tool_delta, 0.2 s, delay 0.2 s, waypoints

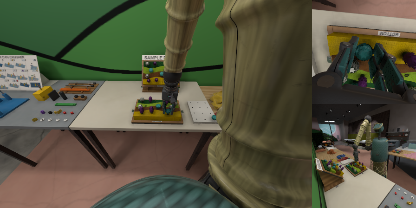R 74 437 453, 0 100 0, -97 0 23, 33. Base. Head -28 41. Camera 535, 0 66 76, 100 0 0

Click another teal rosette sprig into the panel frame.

R500500510500500501489 B500500500 E500500
